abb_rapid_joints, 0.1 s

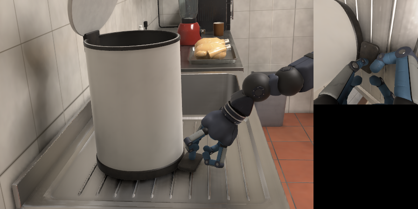R joints -17 -4 81 18 -40 -132, 414 38 30, 62 -6 -78, -51 72 -47, 8, tips 0 -1 147, 23 0 108, 0 23 108, -23 0 108. Torso joints 623. Camera 375 968 508, 13 -93 -33, -99 -12 -5
MoveAbsJ [-17.0,-3.8,81.5,18.5,-39.6,-132.0], vmax, fine, tool0;
g_MoveTo 8.5;
Set_thumb [0.0,-1.4,147.4];
Set_index [23.1,-0.1,108.3];
Set_middle [0.0,23.0,108.2];
Set_ring [-23.3,0.1,108.2];
Set_torso [622.7];

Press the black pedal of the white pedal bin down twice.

MoveAbsJ [-16.7,-3.4,79.9,17.7,-39.4,-131.6], vmax, fine, tool0;
g_MoveTo 6.6;
Set_thumb [0.0,0.0,147.0];
Set_index [23.6,-0.2,108.3];
Set_middle [-0.1,23.7,108.9];
Set_ring [-23.1,0.1,108.9];
